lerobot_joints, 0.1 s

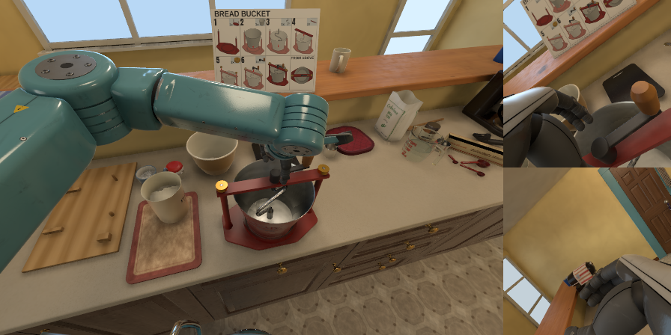R joints 64 71 -33 127 16 -94 146, 506 -446 531, 99 0 -14, 0 -100 0, 40, tips 15 19 124, 21 74 125, 4 74 125. L joints 100 5 -97 100 62 -98 121, 456 -24 243, 4 -8 -100, -90 -43 0, 65, tips 15 -7 124, 24 -87 125, 7 -87 125. Torso joints 434. Base. Head 5 46. Camera 113 7 592, 70 6 -72, 8 -100 0
{"right_j1.pos": 64.3, "right_j2.pos": 71.0, "right_j3.pos": -32.8, "right_j4.pos": 126.8, "right_j5.pos": 16.3, "right_j6.pos": -94.4, "right_j7.pos": 146.1, "right_grip.pos": 42, "right_thumb_x.pos": 15.3, "right_thumb_y.pos": 19.1, "right_thumb_z.pos": 123.9, "right_index_x.pos": 20.8, "right_index_y.pos": 74.5, "right_index_z.pos": 125.5, "right_middle_x.pos": 3.8, "right_middle_y.pos": 74.3, "right_middle_z.pos": 125.1, "left_j1.pos": 99.7, "left_j2.pos": 4.7, "left_j3.pos": -96.8, "left_j4.pos": 99.6, "left_j5.pos": 61.5, "left_j6.pos": -97.9, "left_j7.pos": 121.3, "left_grip.pos": 68, "left_thumb_x.pos": 15.1, "left_thumb_y.pos": -6.9, "left_thumb_z.pos": 124.2, "left_index_x.pos": 24.3, "left_index_y.pos": -86.9, "left_index_z.pos": 125.4, "left_middle_x.pos": 6.7, "left_middle_y.pos": -87.1, "left_middle_z.pos": 124.7, "t1.pos": 434.1, "forward.pos": 0.0, "left.pos": 0.0, "turn_left.pos": 0.0, "pan.pos": 4.7, "tilt.pos": 45.8}

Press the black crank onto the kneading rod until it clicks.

{"right_j1.pos": 64.2, "right_j2.pos": 71.0, "right_j3.pos": -32.9, "right_j4.pos": 126.9, "right_j5.pos": 16.2, "right_j6.pos": -94.4, "right_j7.pos": 146.1, "right_grip.pos": 42, "right_thumb_x.pos": 15.3, "right_thumb_y.pos": 20.0, "right_thumb_z.pos": 123.9, "right_index_x.pos": 20.8, "right_index_y.pos": 74.3, "right_index_z.pos": 125.4, "right_middle_x.pos": 3.8, "right_middle_y.pos": 74.7, "right_middle_z.pos": 125.2, "left_j1.pos": 100.8, "left_j2.pos": 3.3, "left_j3.pos": -96.7, "left_j4.pos": 96.7, "left_j5.pos": 64.2, "left_j6.pos": -99.0, "left_j7.pos": 115.9, "left_grip.pos": 69, "left_thumb_x.pos": 15.2, "left_thumb_y.pos": -7.1, "left_thumb_z.pos": 124.1, "left_index_x.pos": 24.3, "left_index_y.pos": -87.2, "left_index_z.pos": 125.4, "left_middle_x.pos": 6.7, "left_middle_y.pos": -87.4, "left_middle_z.pos": 124.8, "t1.pos": 434.4, "forward.pos": 0.0, "left.pos": 0.0, "turn_left.pos": 0.0, "pan.pos": 4.7, "tilt.pos": 45.8}
